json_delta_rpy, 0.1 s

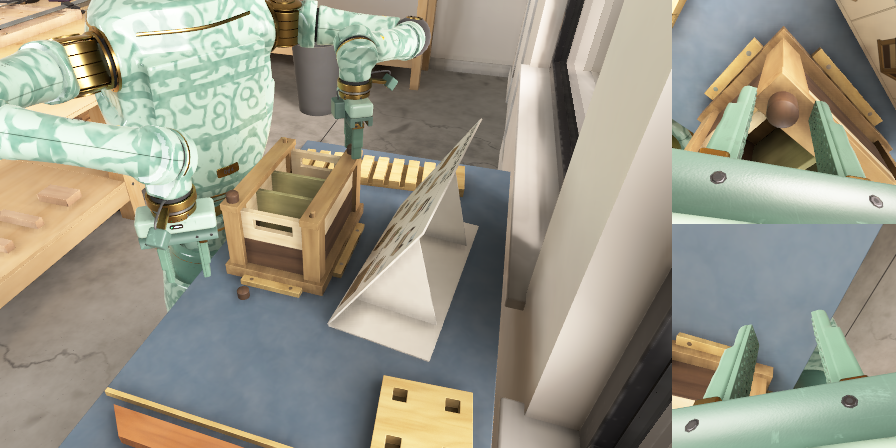R 481 -270 155, -1 -1 -100, -45 -89 1, 44. L 396 178 185, 0 0 -100, 89 -47 0, 44. Base. Camera 1066 -485 682, -59 54 -60, 67 74 0

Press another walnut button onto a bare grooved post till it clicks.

{"left": {"position": {"x": -0.3, "y": 0.0, "z": 6.7}}}
